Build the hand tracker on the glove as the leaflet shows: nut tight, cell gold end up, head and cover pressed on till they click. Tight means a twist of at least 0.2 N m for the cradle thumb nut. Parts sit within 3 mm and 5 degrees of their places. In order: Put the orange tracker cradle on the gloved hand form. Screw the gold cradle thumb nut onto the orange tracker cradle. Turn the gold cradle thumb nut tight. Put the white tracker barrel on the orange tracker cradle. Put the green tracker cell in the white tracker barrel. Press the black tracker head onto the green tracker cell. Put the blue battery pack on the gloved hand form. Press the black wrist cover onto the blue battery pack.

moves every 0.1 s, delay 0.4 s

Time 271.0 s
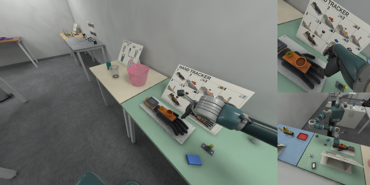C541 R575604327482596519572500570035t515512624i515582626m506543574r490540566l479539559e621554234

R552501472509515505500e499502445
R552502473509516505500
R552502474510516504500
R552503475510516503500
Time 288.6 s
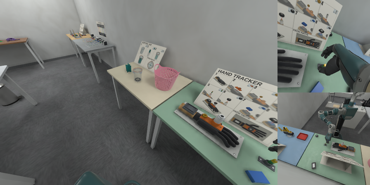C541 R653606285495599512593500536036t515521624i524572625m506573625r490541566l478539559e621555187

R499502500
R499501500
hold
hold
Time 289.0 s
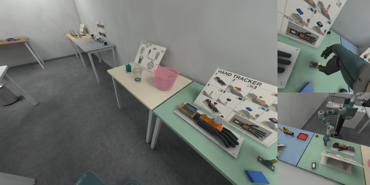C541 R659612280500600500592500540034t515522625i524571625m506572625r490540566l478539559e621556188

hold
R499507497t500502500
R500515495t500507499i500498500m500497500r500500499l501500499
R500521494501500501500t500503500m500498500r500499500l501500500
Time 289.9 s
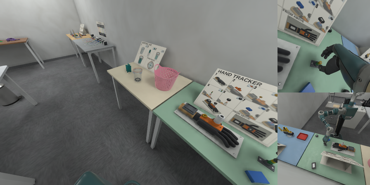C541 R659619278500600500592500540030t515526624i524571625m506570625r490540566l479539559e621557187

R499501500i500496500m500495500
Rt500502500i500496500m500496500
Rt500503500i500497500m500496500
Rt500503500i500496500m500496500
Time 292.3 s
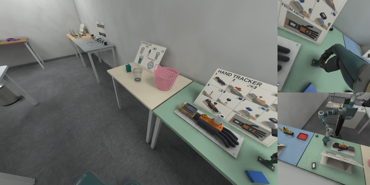C541 R659620278500600501592500540004t516536624i523551625m506558625r490540559l479540554e621557187

R465468532
R466468532t499512496i499496498m500491496r500501499l500501499
R466468532r500502499
R465469533
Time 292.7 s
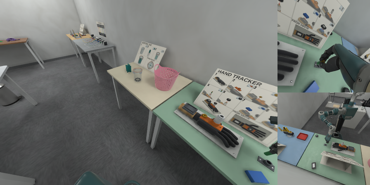C541 R651609285500600501592500540004t516536624i523551625m506558626r490541557l479540552e622556192

R465470533
R464471533i499498499e497487542
R464474533e495486541
R465479532500500499500e493487540
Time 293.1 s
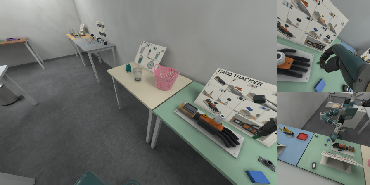C541 R637594300500600500592500540003t515536624i523551624m507558625r490542556l478541551e624551210

R468487530
R476498522
R485508513i500497499m499490495
R493510504
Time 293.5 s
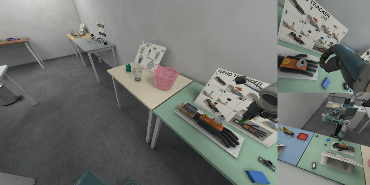C541 R623583313500600500592500540004t515536624i523551624m507558626r490543556l478541551e622546226

R497507501
R499503500
R499502500t499510497i500499500m499491496
hold
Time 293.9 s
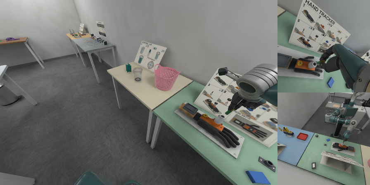C541 R615583321501600500592499540004t515536624i523551624m507558626r490543556l478541551e621546234

hold
hold
R498500500
R499503501499500499500
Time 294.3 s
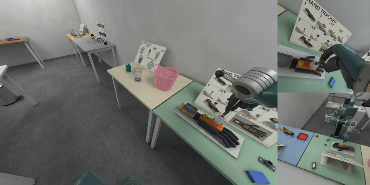C541 R614585322501600500592500540003t515536624i524551624m506558625r490543556l478541551e620547234

R499505501497500499500
R499505501497500499500
R498505501498500499500
R498505500499500499500
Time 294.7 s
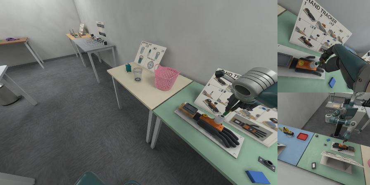C541 R614585322501600500592499540003t515536624i524551625m506558625r490543556l478541551e620547235

R499505500
R499505500
R499504500
R498504499
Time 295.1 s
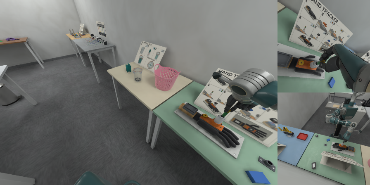C541 R615588322502600497592500540003t515536624i524551625m506558625r490543556l478541551e620548236

R498505499
R499506499
R499505500
R499505500
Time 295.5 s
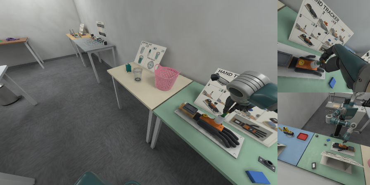C541 R615590322502600496592500540003t515536624i524551625m506558625r490543556l478541551e620549236

R498506500
R498506500
R499506499t498509497i499499500m500490495
R499505499
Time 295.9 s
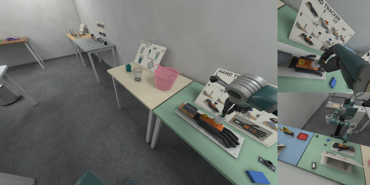C541 R615592322502600496592500540003t515536624i524551625m506558625r490543556l478541551e620550236

R499505499
R498505500
R498505500
R499505500
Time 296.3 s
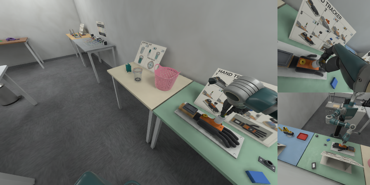C541 R615595322502600496592500540003t515536624i523551625m506558625r490543556l478541551e620551236

R499504500
R499499499t499511496
Rt499513496m500489494
Ri500499499
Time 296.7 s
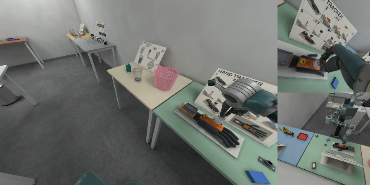C541 R615597322502600496592500540004t515536624i523551625m506558625r490543556l478541551e620552236

Rt499512496
hold
R498499500
Rm499493496
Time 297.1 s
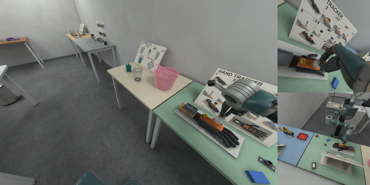C541 R615597322502600496592500540003t515536624i523551625m506558625r490543556l478541551e620552236

Rt499508498i501505502
Rt498493502i500520505m498487486r500500501
Rt499475503i497539503m498480468r500499502l500499501
Rt499465501i494544499m499486459r500498506l501498505
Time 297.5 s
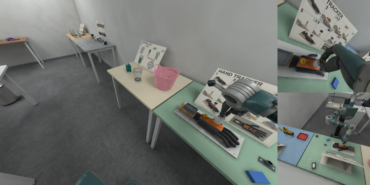C541 R615597322502600496592500540004t515536624i523551624m507558625r490543556l478541551e620552236

Rt499463497i494532496m501492464r500498508l501498507
Rt502474496i495520495m501501482r500499504l501499504
Rt502485497i497509497m501500493r500500502l500500502
Ri498504499m500501495r500500502l500500502
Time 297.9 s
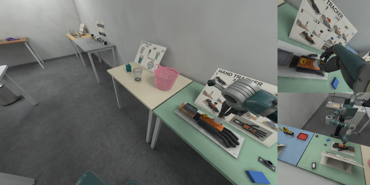C541 R615597322502600496592500540025t514521627i523578629m505544604r490542557l478541551e620552236

hold
Ri499500500
Rr500499501l500500501
R500498497t500503501i500497501
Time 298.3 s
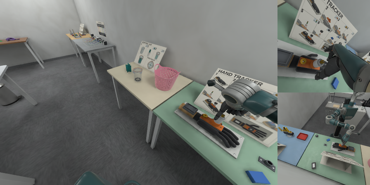C541 R615597322502600496592500540068t515490624i517604624m506542578r490541563l479539557e620552236

R503491488502502501500t500508501i500493501
R508486476504505502500t500511501i500489501
R514489461507510503500t500506501i500497500
R518497450510513503500t500505500
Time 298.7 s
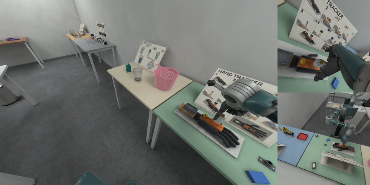C541 R615597322502600496592500540071t515488623i515604624m506544574r490541565l478539559e620552236

R519505444511514503500t500504500i500500499
R519508444512514503500t500503500i500498500
R518511445512514503500t500508501i500490501m500500498r500501498l501500499
R518512445512514502500t499500500i499500500m501500500r500501500l501500500
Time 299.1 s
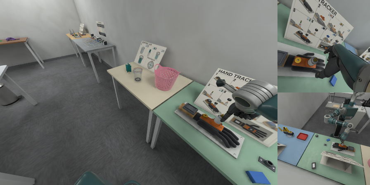C541 R618593314500600502594500533056t515498624i515593626m506544574r490540566l478539559e623552226

R518514444511514501500t500506500i500495500m500500499
R518515445511514501500t500496499i500504499m500500501r500500501l500500501
R518515446512514500500t500504500i500495500m500500499l500500499
R517515446512514499500t500496500i500503500m500500501l500500501
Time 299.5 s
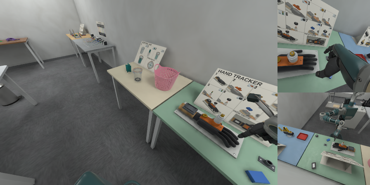C541 R627597290498598521599500512048t516504625i515590626m506544573r490540565l479539559e623555193

R517515445512514499500e466488442
R517516446512514498500l500500501e464489449
R518516446512514498500e462491455
R517517446511514497500
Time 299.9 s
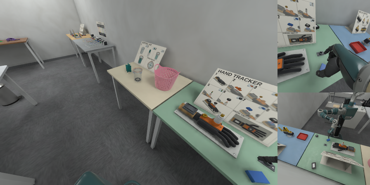C541 R635603269503593536600500492047t515504625i515589626m506544573r490541566l479539559e613552168

R518517446511514496500
R518517447511514496500
R519517448511514495500
R519517449511514495500
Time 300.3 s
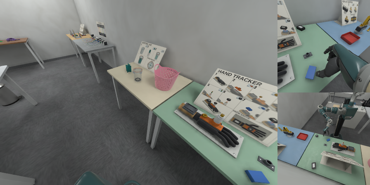C541 R642608250512587548597500475051t515501625i515592626m506544574r490541566l479539560e602549153

R519516453510513495500e473514482
R519516460508512495500e476526484
R517515475506509496500
R514514488503506497500
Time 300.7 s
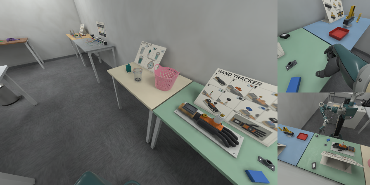C541 R650615229527577557590500457052t515501625i515592626m506544574r490541566l479539560e589546141

R508508497
R503504501
R500500501500500500500
hold
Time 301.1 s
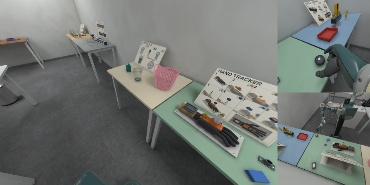C541 R659621213542567561582501443052t515501625i515592626m506544574r490541566l479539560e580554136

hold
hold
hold
hold
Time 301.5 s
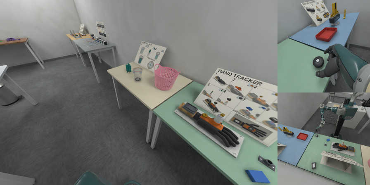C541 R661623212544567560581500442052t515501625i515592626m506544574r490541566l479539560e581555136

R500500502
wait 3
R502502502e507498505
R506505504t500501500e509500505
R509508505t500503500i500497500e512504508
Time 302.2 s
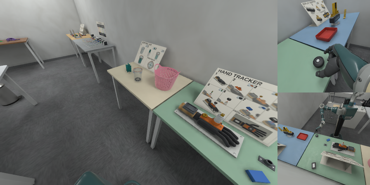C541 R661623212543567560581500442052t515501625i515592626m506544574r490541566l479539560e581555136

R509510506e512504507
R508510507
R507510508
R505508507t500509500i500492500m500500498r500500498l500500498
R503505506t500503500i500497500m500500499r500500501l500500499
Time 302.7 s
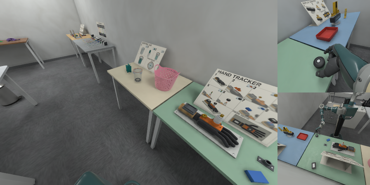C541 R663626213543567561581500442050t515502625i515592626m506544574r490541566l479539560e584557138

R502503504t500502499i500498499m500500501r500500501
R501502503t500502499i500497499m500500501l500500501
R500501502
Rt500505500i500494500
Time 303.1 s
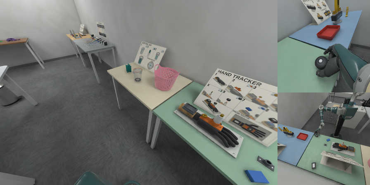C541 R666630216543567561581500442045t515505625i515588626m506544574r490541565l479539560e589558141

Rt500505500i500494500
hold
Rt500499500i500500501
Rt500507500i500493500m500500499r500500499l501500499
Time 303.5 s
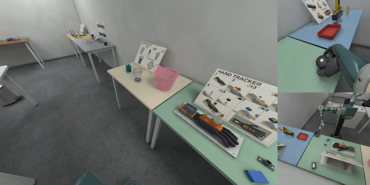C541 R667631217543567561581500442038t516510624i515583625m506544574r490540566l478539559e590558142

Rt501516499i502484498m500500497r500500497l501500497
R497495505t501522497i502478496
R493486514500498500500m500500497r500500497
R486477526500496500500t501523496i502477495m500500497r500500497l501500498
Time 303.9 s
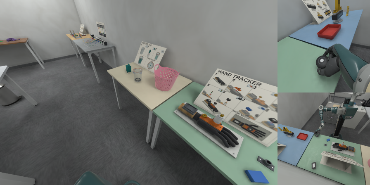C541 R667631217543567561581500442034t515513624i515579625m506544574r490540566l478539560e590558142

R481474537500495500500m500500497l501501498
R477475545500494500500m500500497r500500497l501501498
R476476548500493500500t502523496m500500497r500500497l500500498
R476476548500493499500
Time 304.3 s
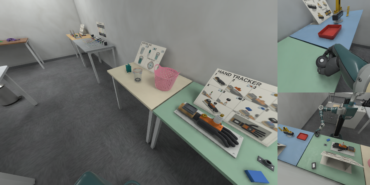C541 R665628221542567561582500443031t515515624i515577626m506544571r490540563l479539557e591557143

R476476548500493499500m500500497r500501497l500500498
R476477548500492500500
R476477548500492500500m500500497l500501498
R476477548500493500500m500501498r499501498
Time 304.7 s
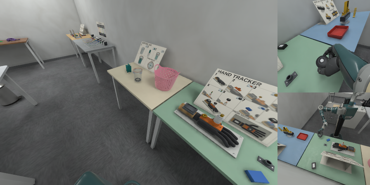C541 R658619236538567564586500449031t515515625i515577625m506544567r490540560l479540554e595556146

R476476548500493500500
R476476548500493500500
R476477548501493500500r500502499l500501499
R475478548501493500500
